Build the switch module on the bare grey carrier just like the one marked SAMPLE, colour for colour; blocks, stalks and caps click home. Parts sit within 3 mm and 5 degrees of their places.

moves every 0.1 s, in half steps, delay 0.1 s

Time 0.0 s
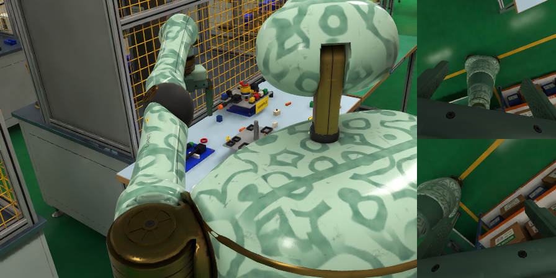C528 R644668474501600500591499542110e660621403 L481616500500600500596500530110e479574429

hold
L497498499
L493498503502502499500
R499498498 L483496507504502500500
L473494509507504501500e468512502
L463492511509506501500e454518500
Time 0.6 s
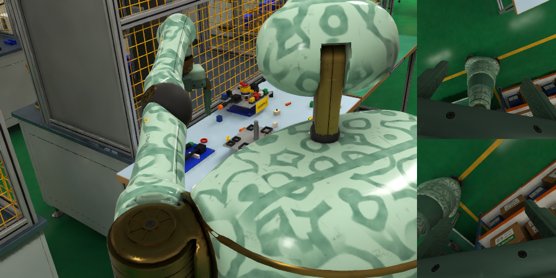C528 R644668474501600500591499542110e660621403 L479616501500600501596500529110e478574429

L453494513512510502500e445520499
L446496512512512504500e439522495
R500500500 L441502505512514504500e427528492
L436508497511516506500e418532486
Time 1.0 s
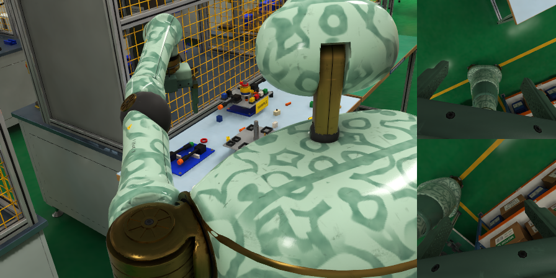C528 R644668474501600500591499542110e660621403 L470615504499600509598499522110e467579429

L430518488509518507500e412534476
L426526474507520506500e407536470
L424532458504518505500e399536456
L420538443502516506500e395538442
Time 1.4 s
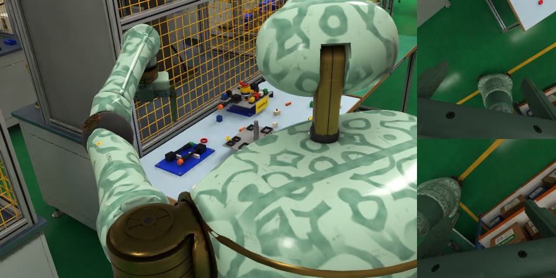C528 R644668474501600500591499542110e660621403 L456618501496599516600503508110e448586424

L414540425501512502500e394536429
L415538412498508501500e397526415
L421536399496506500500e406522405
L429536389e416522398
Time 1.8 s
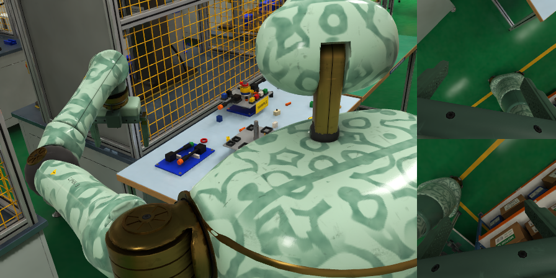C528 R644668474501600500591499542110e660621403 L438627486495598518600505499110e425593408

L441532384493502499500e427512394
L453534379490502498500e439508391
L466532378488502498500e451506393
L476530382488502498500e462500399
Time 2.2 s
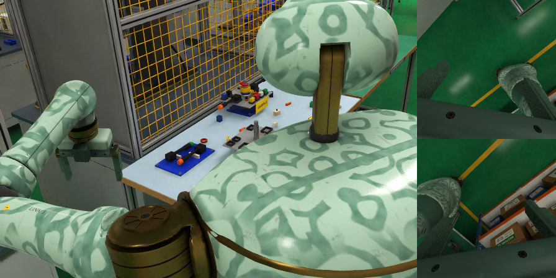C528 R644668474501600500591499542110e660621403 L425635461496599514600504496110e409597385

L486528389488502496500e471494406
L493522396488502496500
L499516409488502496500
L502514423490502498500
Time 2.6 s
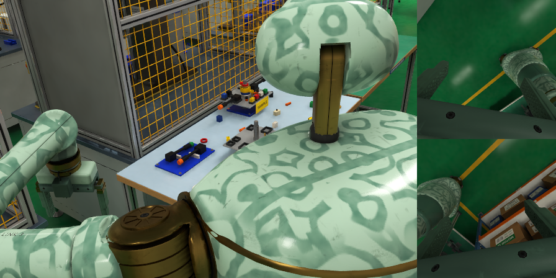C528 R644667474501600500591499542110e660621403 L422641437498600506600502494110e402596364

L504510442492500497500
L503506460493500499500
L501502478
hold
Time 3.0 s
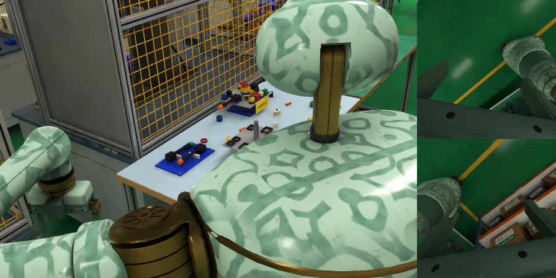C528 R644667473501600500591499542110e660621403 L423643423500600501600500493110e401595354

hold
hold
hold
hold
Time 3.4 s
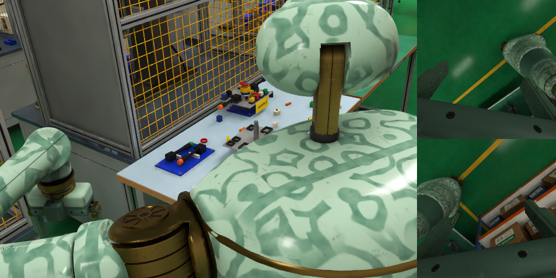C528 R644668474501600500591499542110e660621403 L423644422500600500600500493110e401595353

R496500502
R488502503501498502500
R477504507500496504500e496510510
R464506513499496509500e493516518
R451508518500494511500e490516524
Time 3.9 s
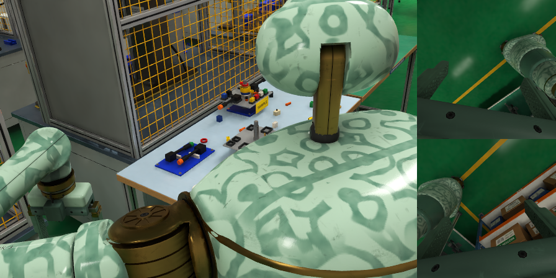C528 R642668474500600500591500543110e659622405 L423644422500600500600500493110e401595353

R439508521500490511500e488518529
R428506524501488513500e485520537 L499500498
R419502525502488514500e483520542
R411498526502486514500e481518547
